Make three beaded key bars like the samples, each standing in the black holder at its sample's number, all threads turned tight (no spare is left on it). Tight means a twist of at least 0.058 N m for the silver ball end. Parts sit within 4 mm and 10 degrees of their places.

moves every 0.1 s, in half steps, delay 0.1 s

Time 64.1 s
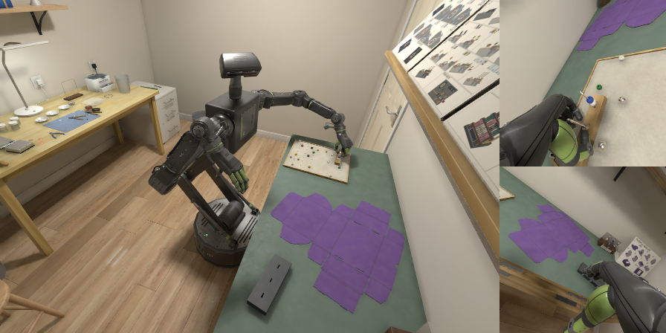C537 R489643421500600500590500456096t515488623i521606624m504606625r487607622l472604602e423655431 L645698556500600500453500588011t518472606i517434608m506456572r491459562l479460557e582641631

L500456502l500500502e502478502
L497432503r499500502e499478506
L493424505500502500500e496474509
L484442517500514500500r500500502l500501501
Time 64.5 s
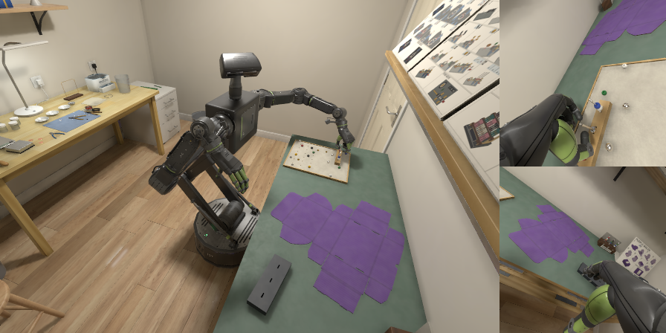C537 R489643420500600500590500456096t515488623i521606624m504606625r487607622l472604602e423655431 L645686557500600500453501588012t518472606i517434608m506456574r490459564l478460559e582636632

L473474531500528500500
L459514546500542502500
L449542554502552502500r500501501l501500500
L451548553500550502500
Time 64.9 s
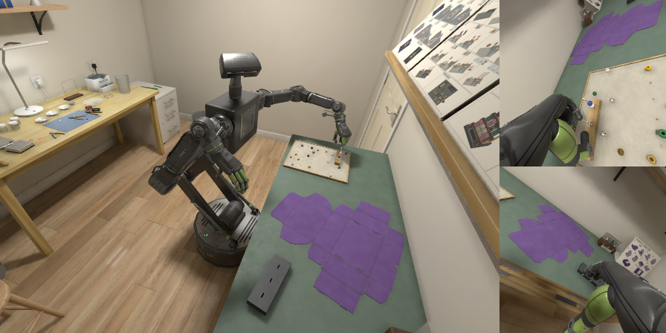C537 R488643421500600500590500456096t515488623i521606624m504606625r487607622l472604602e423655431 L637687565500600500480500598012t518472606i517434608m506456574r490459566l478461560e578637638

L460540542500540500500
L473528531500528500500
L484518519500518500500
L492508510
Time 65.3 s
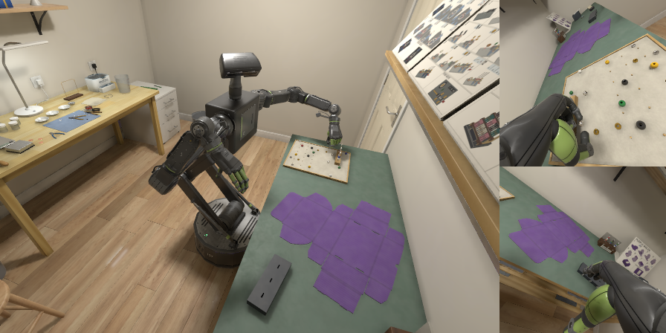C537 R488643421501600500590500456096t515488623i521606624m504606625r487607622l472604602e423655431 L630694573500600499503501600012t518472606i517434608m506456574r490460566l479461560e575639642

hold
hold
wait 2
L502520498
L504538499
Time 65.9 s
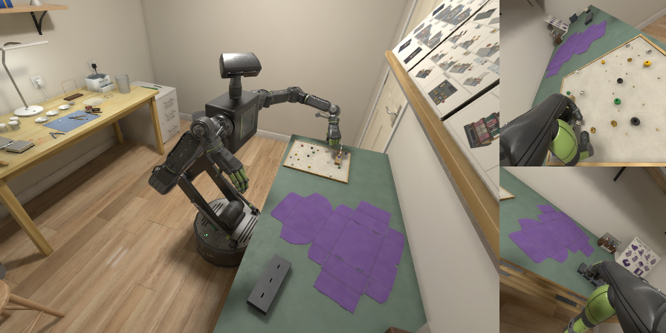C537 R488643421501600500590500456096t515488623i521606624m504606625r487607622l472604602e423655431 L631695573500600499503501600012t518472606i517434608m506456574r490460566l479461560e575640642

L502546498502502502500
L502540500
L500532500500500500500
L500520502
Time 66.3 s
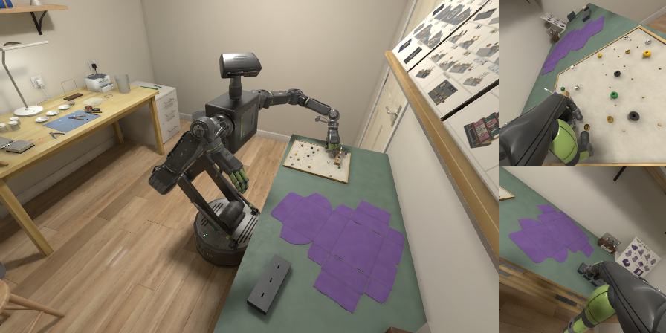C537 R489643421500600500590500456096t515488623i521606624m504606625r487607622l472604602e423655431 L631703572499600500504500600012t518472606i517434608m506456574r490460566l479461560e576643640

L500510502
hold
hold
L500502502
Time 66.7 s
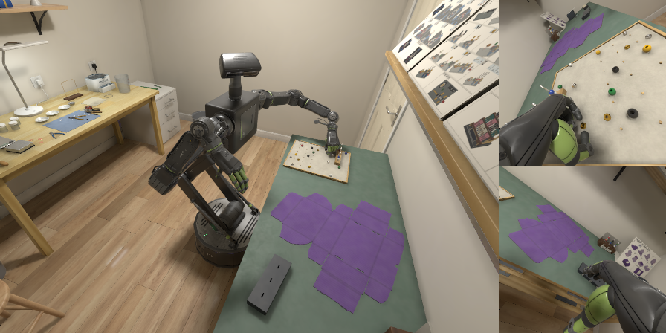C537 R488643421501600500590500456096t515488623i521606624m504606625r487607622l472604602e423655431 L631705572500600500503500600012t518472606i518434607m506456574r490460566l479461560e576643640

Lt500495501i500504501
hold
Lt500496500i501504501
L500502502i501505500
hold
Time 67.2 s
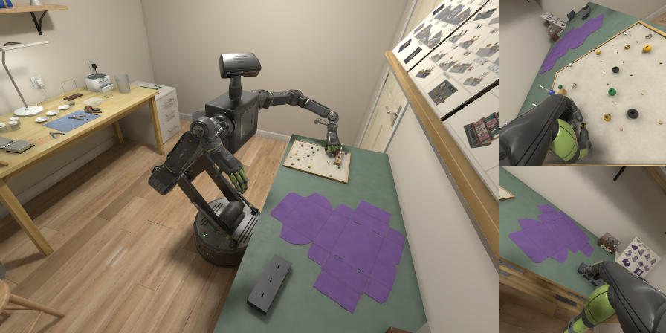C537 R488643421501600500590500456096t515488623i521606624m504606625r487607622l472604602e423655431 L631705572500600500503500600004t518467607i518439608m506456574r490460566l479461560e576643640

Lt500498500i500505500
Lt500497500i500504501
Lt500499500i499500500
Lt500500499i500501499r500500499l500500499
Lt501498498i501503498m500500497r500500497l500500497
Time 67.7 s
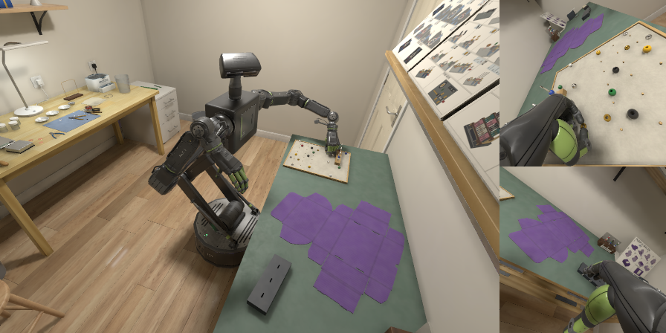C537 R488643421501600500590500456096t515488623i521606624m504606625r487607622l472604602e423655431 L631705572500600500503500600002t517466606i518442607m506456574r490460565l479461559e576643640

hold
Lt500497499i500504499m500500497r500500497l501500497
Lm500500497r500500497
Lm500500497r500500497l500499498
